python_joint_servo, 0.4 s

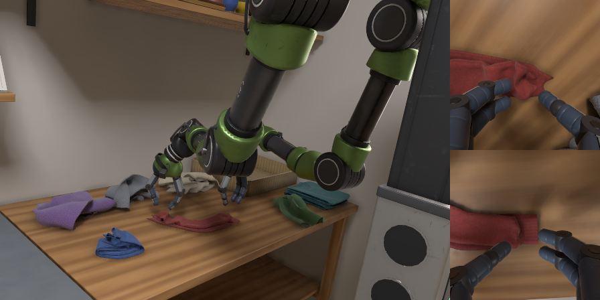R joints 10 7 93 41 -105 89, 505 -230 74, 0 0 -100, 0 -100 0, 32, tips 0 -25 145, 12 24 147, -12 24 147. L joints -32 29 60 -38 -74 -108, 612 -39 64, 0 0 -100, 83 56 0, 32, tips 0 25 146, 12 -24 147, -12 -24 147. Torso joints 697. Base. Camera -266 745 533, 63 -74 -23, -74 -66 13
right.servo_j([0.183, 0.130, 1.629, 0.711, -1.830, 1.551])
right.gripper.move(0.032)
right.move_thumb(0.000, -0.025, 0.145)
right.move_index(0.012, 0.024, 0.147)
right.move_middle(-0.012, 0.024, 0.147)
left.servo_j([-0.566, 0.506, 1.054, -0.662, -1.296, -1.888])
left.gripper.move(0.032)
left.move_thumb(0.000, 0.025, 0.146)
left.move_index(0.012, -0.024, 0.147)
left.move_middle(-0.012, -0.024, 0.147)
torso.move(0.697)
base.move(0.000, 0.000, 0.000)

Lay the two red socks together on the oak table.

left.servo_j([-0.564, 0.509, 1.032, -0.664, -1.278, -1.875])
left.gripper.move(0.033)
left.move_thumb(0.000, 0.026, 0.146)
left.move_middle(-0.012, -0.025, 0.147)
